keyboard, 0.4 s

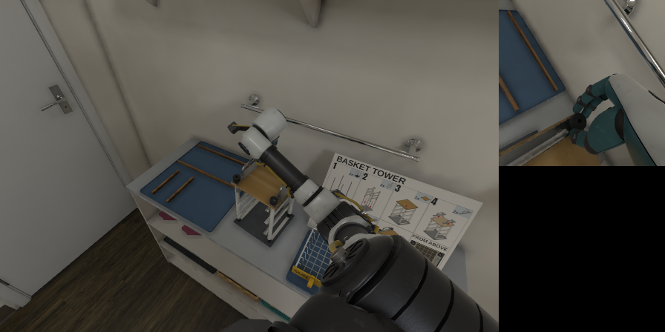R 43 530 626, 0 100 0, 3 0 100, 21, tips 13 27 125, 24 64 125, 6 64 125, -10 40 58, -22 40 52. Base. Head -43 43. Camera 786, 0 68 73, 100 0 0

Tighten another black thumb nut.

> d1 s1 q40 z6 thumb 0 -1 0 index 0 2 0 middle 0 1 0 ring 0 -1 4 little 0 -1 3
